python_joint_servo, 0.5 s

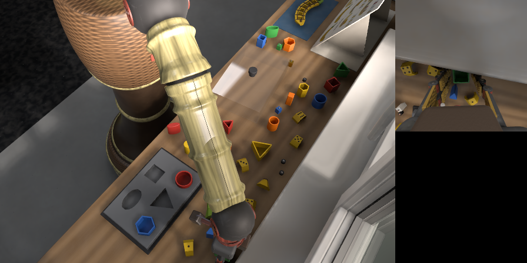R joints 19 74 13 45 0 47 -43, 767 -250 800, 0 0 -100, 41 -91 0, 56. Torso joints 372. Base. Camera 859 -409 1684, -39 34 -85, 68 74 -2
arm.servo_j([0.329, 1.297, 0.231, 0.787, 0.002, 0.825, -0.750])
arm.gripper.move(0.056)
torso.move(0.372)
base.move(0.000, 0.000, 0.000)

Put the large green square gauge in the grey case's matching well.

arm.servo_j([0.329, 1.303, 0.227, 0.781, 0.003, 0.831, -0.747])
arm.gripper.move(0.016)
